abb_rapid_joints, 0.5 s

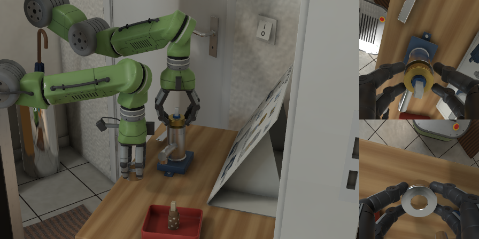R joints -16 -22 65 58 136 126 46, 452 -92 67, 0 0 -100, -26 97 0, 30, tips 19 -23 146, 18 24 146, -18 24 146, -18 -24 146. L joints -16 -4 61 53 57 -144 -88, 513 76 146, -1 0 -100, 95 32 -1, 40, tips 19 28 146, 18 -28 147, -18 -28 146, -18 29 146. Torso joints 764. Camera 890 -1191 777, -25 87 -43, 96 29 2
T_ROB_R: MoveAbsJ [-15.8,-22.0,65.0,58.1,135.8,125.9,46.5], vmax, fine, tool0;
T_ROB_R: g_MoveTo 30.2;
T_ROB_R: Set_thumb [18.9,-22.7,145.5];
T_ROB_R: Set_index [18.4,23.5,145.8];
T_ROB_R: Set_middle [-18.4,24.4,145.8];
T_ROB_R: Set_ring [-18.4,-24.4,145.9];
T_ROB_L: MoveAbsJ [-15.6,-3.6,61.5,52.8,57.2,-144.1,-88.3], vmax, fine, tool0;
T_ROB_L: g_MoveTo 40.1;
T_ROB_L: Set_thumb [19.3,27.8,145.9];
T_ROB_L: Set_index [18.4,-28.3,146.5];
T_ROB_L: Set_middle [-18.4,-27.9,146.0];
T_ROB_L: Set_ring [-18.4,28.5,146.1];
Set_torso [764.1];

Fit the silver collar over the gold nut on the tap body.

T_ROB_R: MoveAbsJ [-15.8,-22.0,64.9,58.1,135.9,125.8,46.6], vmax, fine, tool0;
T_ROB_R: g_MoveTo 15.5;
T_ROB_R: Set_thumb [17.6,4.5,132.5];
T_ROB_R: Set_index [20.4,-17.5,123.8];
T_ROB_R: Set_middle [-16.4,-16.6,124.8];
T_ROB_R: Set_ring [-16.4,16.6,124.9];
T_ROB_L: MoveAbsJ [-15.6,-7.4,72.2,41.7,51.1,-135.7,-26.2], vmax, fine, tool0;
T_ROB_L: g_MoveTo 40.0;
T_ROB_L: Set_thumb [18.3,27.8,145.9];
T_ROB_L: Set_index [18.4,-28.1,146.4];
T_ROB_L: Set_middle [-18.4,-27.1,145.9];
T_ROB_L: Set_ring [-18.4,28.8,146.1];
Set_torso [765.0];
